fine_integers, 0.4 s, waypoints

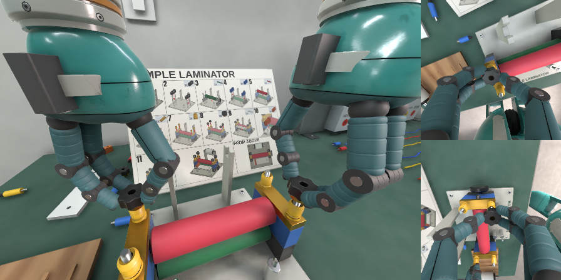R 327 -107 154, -4 4 -100, -95 -30 3, 18, tips 0 -18 144, 12 16 146, -12 19 146. L 323 92 142, 0 0 -100, -12 -99 0, 19, tips 0 21 145, 12 -15 146, -12 -15 146. Base. Head 0 26. Camera 200 0 267, 90 0 -44, 0 -100 0
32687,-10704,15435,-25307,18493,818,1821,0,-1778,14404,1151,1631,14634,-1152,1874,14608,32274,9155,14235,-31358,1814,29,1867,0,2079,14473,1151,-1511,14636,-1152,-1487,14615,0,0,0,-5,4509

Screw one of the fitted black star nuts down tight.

32802,-10939,15154,-25395,18556,514,321,0,963,12963,1151,-577,13711,-1151,-719,13412,32155,9129,14240,-31163,3987,37,403,0,-722,13074,1151,800,13539,-1152,809,13608,6,-5,0,-19,4509
